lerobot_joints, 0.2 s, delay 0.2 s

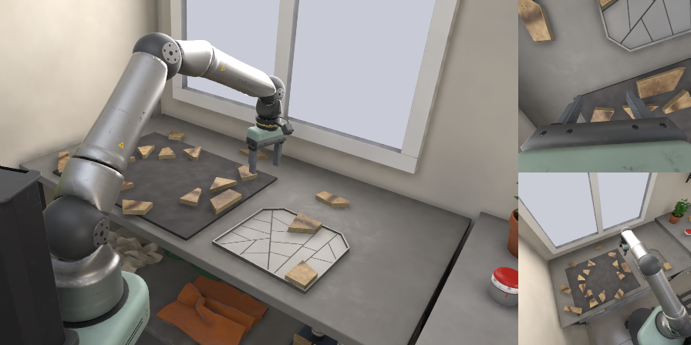R joints 3 46 -32 77 25 64 89, 613 -228 92, -1 0 -100, -80 60 0, 80. Torso joints 532. Base. Camera -553 -440 685, 87 17 -46, 22 -97 6
{"j1.pos": 2.9, "j2.pos": 46.2, "j3.pos": -31.5, "j4.pos": 76.6, "j5.pos": 24.5, "j6.pos": 64.3, "j7.pos": 89.4, "grip.pos": 73, "t1.pos": 531.6, "forward.pos": 0.0, "left.pos": 0.0, "turn_left.pos": 0.0}

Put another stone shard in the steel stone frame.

{"j1.pos": -2.5, "j2.pos": 53.8, "j3.pos": -34.6, "j4.pos": 64.9, "j5.pos": 29.4, "j6.pos": 69.3, "j7.pos": 117.0, "grip.pos": 73, "t1.pos": 531.5, "forward.pos": 0.0, "left.pos": -0.1, "turn_left.pos": 0.0}
